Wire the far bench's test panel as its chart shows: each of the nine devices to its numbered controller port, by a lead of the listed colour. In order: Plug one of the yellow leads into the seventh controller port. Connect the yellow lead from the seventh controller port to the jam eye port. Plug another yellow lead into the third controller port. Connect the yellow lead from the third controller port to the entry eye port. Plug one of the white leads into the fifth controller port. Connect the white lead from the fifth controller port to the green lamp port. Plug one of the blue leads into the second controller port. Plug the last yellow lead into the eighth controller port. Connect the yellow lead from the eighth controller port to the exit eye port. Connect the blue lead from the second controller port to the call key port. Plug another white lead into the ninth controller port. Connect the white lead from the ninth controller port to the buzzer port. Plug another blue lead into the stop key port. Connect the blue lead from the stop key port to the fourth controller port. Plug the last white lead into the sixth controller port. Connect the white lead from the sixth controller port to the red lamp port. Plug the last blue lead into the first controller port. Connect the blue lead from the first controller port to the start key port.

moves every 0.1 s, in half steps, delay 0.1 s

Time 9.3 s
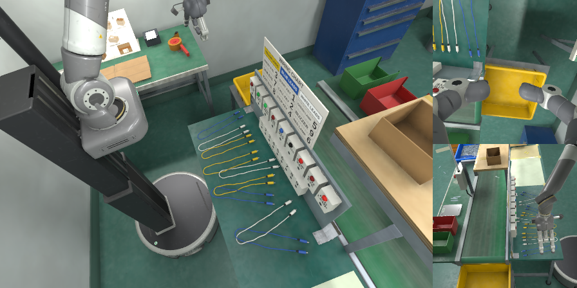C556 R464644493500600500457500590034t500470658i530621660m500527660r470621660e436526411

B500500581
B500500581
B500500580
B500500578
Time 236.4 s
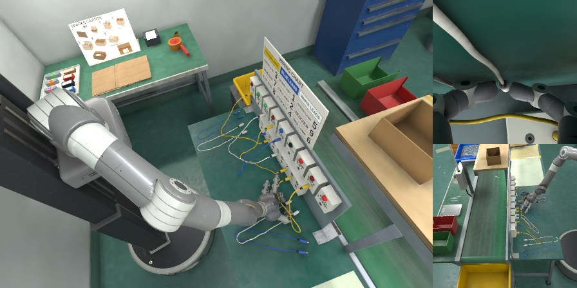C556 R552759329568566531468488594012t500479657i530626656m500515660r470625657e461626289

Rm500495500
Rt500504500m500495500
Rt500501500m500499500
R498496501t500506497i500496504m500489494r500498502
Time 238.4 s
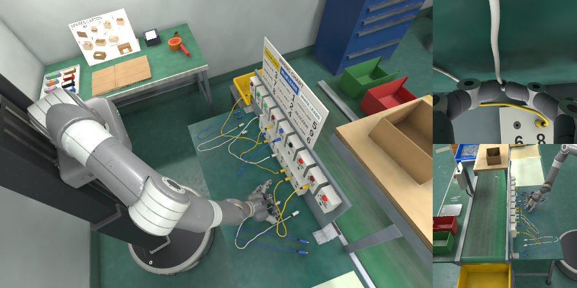C556 R538754327565570531468488594004t500482659i530600674m500510661r470598675e461615285

R440486510495498515500t500514492m500480487
R451470512497496510500t500515491m500477485r500498501
R466454513498494505500t500517489m500475483r500499501
R488444513501494497500t500519487m500472480
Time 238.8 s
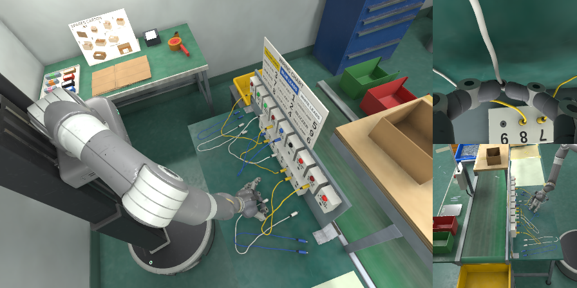C556 R524749329557576529467488594004t500483660i530600675m500510661r470596676e462604287

R507444512505492490500t500520486m500470477
R519452510507492485500r500499500e473490469
R521464509505494485500m500470478e473500469
R513480506503496492500e485504482
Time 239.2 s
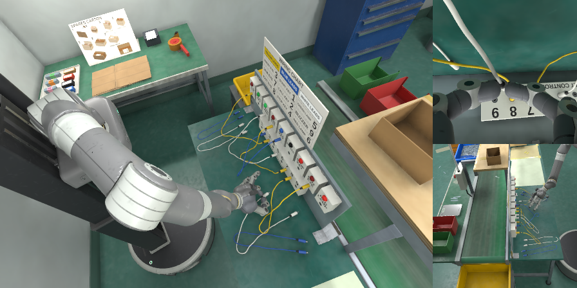C556 R526738332562571534462489592004t500482660i530600675m500510661r470595677e459596284

R505494502503498497500t500518488i500499500m500474482r500498500e496504495
Rt500515490m500478485r500498501e496502495
Rt500512493i500498501m500483490r500497501
Rt500511493i500497501m500484490r500499500
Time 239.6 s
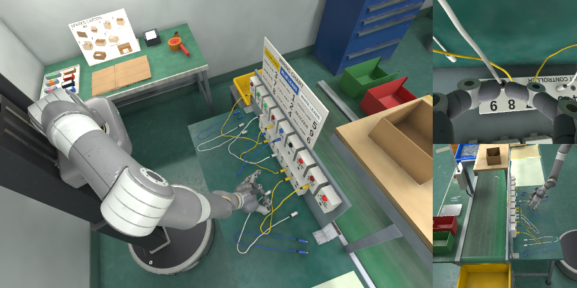C556 R527736332563569536460488591004t500482660i530599675m500510661r470593677e458596282

Rr500501500
hold
R504500500i500498501
R527504505501504497500
R553510510502506495500
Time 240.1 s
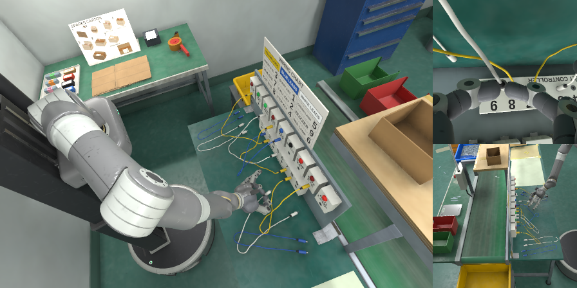C556 R527736332563569536460488591004t500482660i530596676m500510661r470594677e457597282

R570518514503506497500t500512492m500483489r500501499
R573524513503506497500
R560522512t500514491i500500499m500480487
R540518510t500516490m500477485e513526518
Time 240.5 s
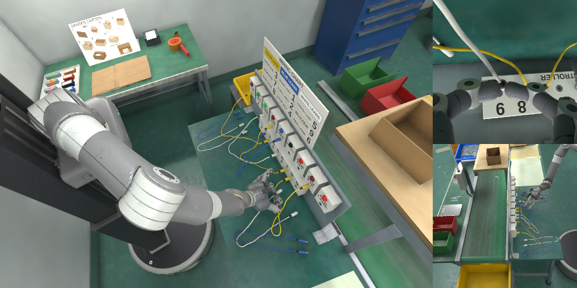C556 R542740335566566535464487592004t500482660i530594677m500510661r470594676e462605286

R521510505t500518489m500475483e505518507
Rt500519487i500501500m500473480
Rm500473481r500499501
Rt500516490i500497502m500477485r500496502
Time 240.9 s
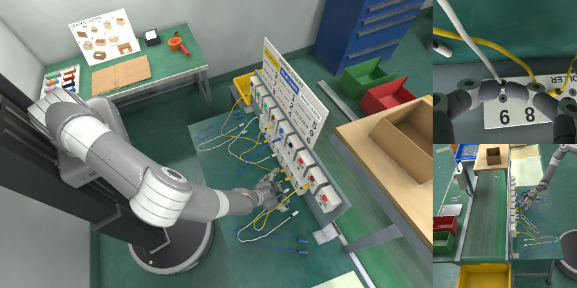C556 R547742336567566535464487593004t500483660i530594676m500510661r470595676e463609288

Rt500512492i500495502m500483489r500495502
Rt500512493i500497501m500484490r500498501
Ri500500499r500501500
Ri500502499r500503499
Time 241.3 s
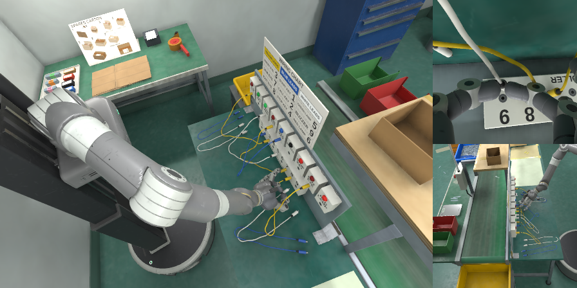C556 R547742336567566535464487593004t500482660i530591678m500510661r470591678e463609288

hold
hold
hold
hold
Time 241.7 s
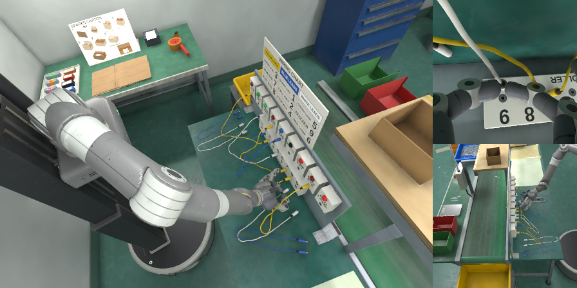C556 R547742336567566535464487593004t500483660i530593677m500510662r470593677e463609288

Ri500501500
hold
hold
hold
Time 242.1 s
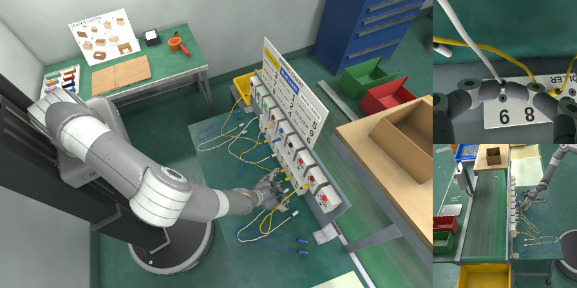C556 R547742336567566535464487593004t500483660i530594677m500510662r470594677e463609288

hold
hold
hold
hold
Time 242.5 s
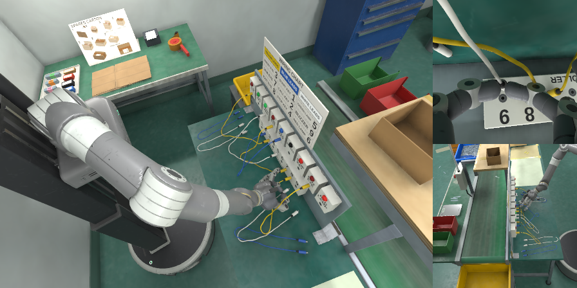C556 R547742336567566535464487593004t500483660i530594677m500510662r470594677e463609288

R513488501501500497500
R526478501500502496500
R527482503500502496500
R521492505
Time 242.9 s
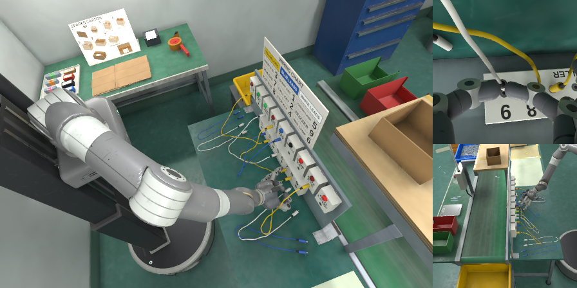C556 R550740336568564535465488593004t500483660i530594677m500510662r470594677e464608289

R514498503
R511498502t500513492m500482489r500501499
R510498503t500514491m500479487
R510498503501500497500t500516490m500477485
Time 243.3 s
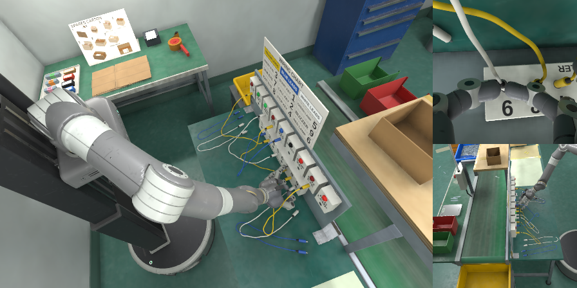C556 R554739337569564535464488593004t500483660i530595676m500510661r470594677e464608290

R508500503506502487500t500518488i500499500m500475482
R506500504510506475500t500520487m500472480
R504500505512506470500t500521485m500470477
R503500507513506467500
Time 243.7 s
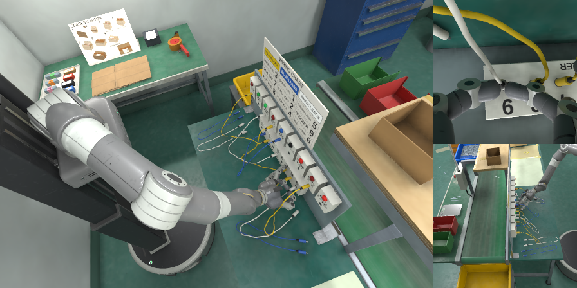C556 R554739338574556536464488593004t500483660i530596676m500510661r470595676e462614287

R504500509513508465500e460586479
R504498509513508465500e458588486
R504498509513508467500e460588496
R506500511512508470500e466584506
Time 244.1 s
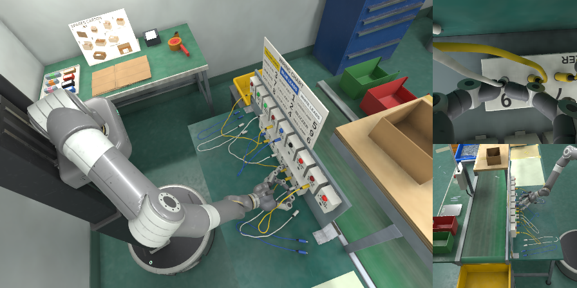C556 R554739338586534537465488593004t500483660i530597675m500510661r470595676e454631282

R510500509507506480500
R515498511503504490500
R519496510
R521496511
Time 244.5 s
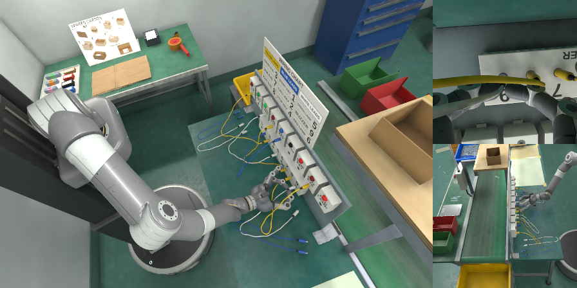C556 R554739339591520537465488593004t500483660i530597675m500510661r470595676e449641283

R523496510
R525496510
hold
hold
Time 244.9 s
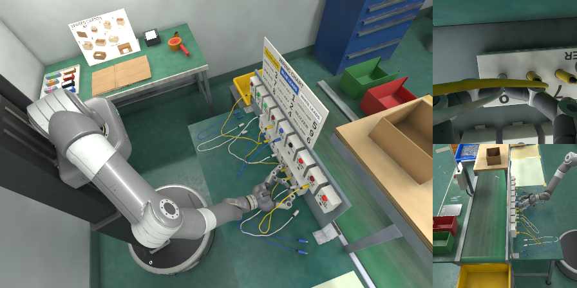C556 R555739340591519537465488593004t500483659i530597675m500510662r470595676e450642284

R513498506
R508498505
R505498502
R503498503
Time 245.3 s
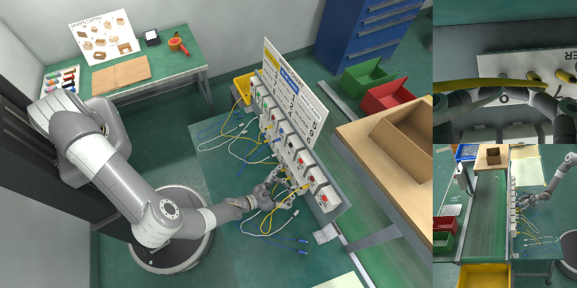C556 R555739340591519537465488593004t500483659i530597675m500510662r470595676e450642284

R503498503
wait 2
R501498502
R498498501
hold
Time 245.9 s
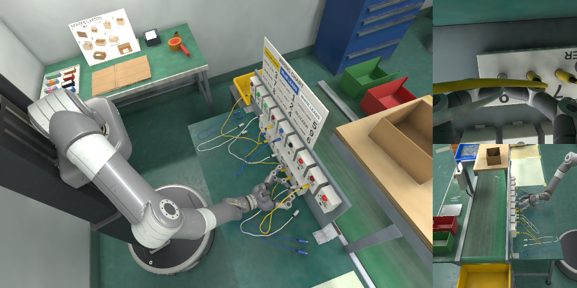C556 R555739340591518537465488593004t500483660i530597675m500510662r470595676e450642284

hold
R503498501
R506498504
R510498505
R513498506
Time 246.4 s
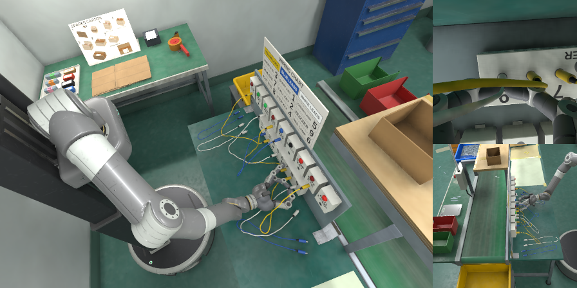C556 R555739340591518537465488593004t500483660i530597675m500510662r470595676e450642284

R515498507
R519498506
hold
hold
R513498506
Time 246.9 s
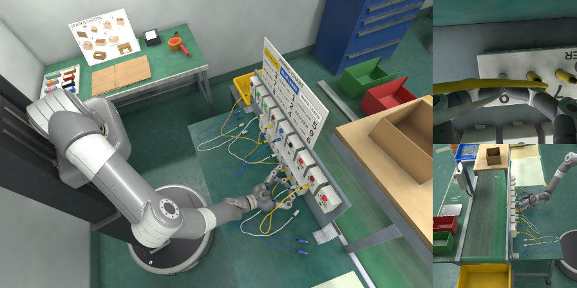C556 R555739340591519537465488593004t500483659i530597675m500511662r470595676e450642284

R508498503
R505498502
R503498501
hold
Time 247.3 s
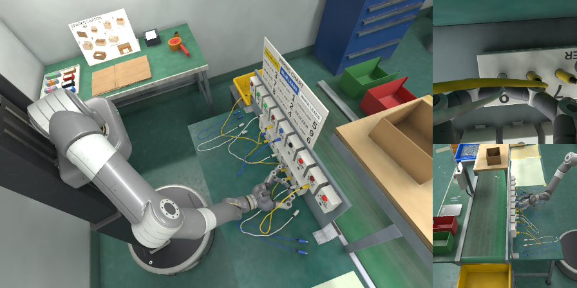C556 R555739340591519536465488593004t500483659i530597675m500510662r470595676e450642284

hold
R506498504t500519487i500501500m500472479r500503499
R508498505t500510493i500512494m500485489r500513494
R506498504t500500497i500521487m500501496r500522487
R503498503t500497499m500508498r500521486
